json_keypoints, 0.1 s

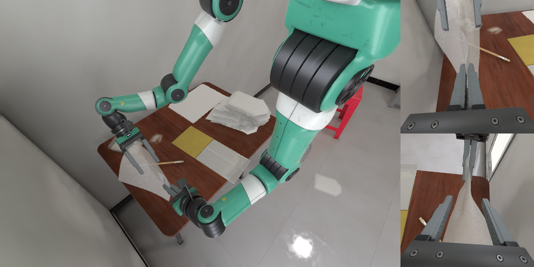R 317 -6 882, -36 63 -69, 87 50 0, 57. L 270 71 840, 41 -76 -50, -88 -48 0, 2. Base. Camera 225 391 1456, -17 -64 -75, -96 28 -2
{"right": {"points": [360.2, -81.2, 965.1, 284.0, -25.1, 882.0, 350.5, 12.9, 881.9]}, "left": {"points": [219.9, 162.8, 899.2, 260.0, 66.1, 839.6, 279.3, 76.6, 839.6]}, "base": [0.0, 0.0, 0.000]}

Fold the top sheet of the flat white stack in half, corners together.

{"right": {"points": [359.3, -83.8, 967.1, 298.8, -18.2, 884.0, 337.3, 2.6, 884.0]}, "left": {"points": [219.9, 162.7, 899.3, 258.6, 65.2, 839.7, 280.8, 77.3, 839.6]}}
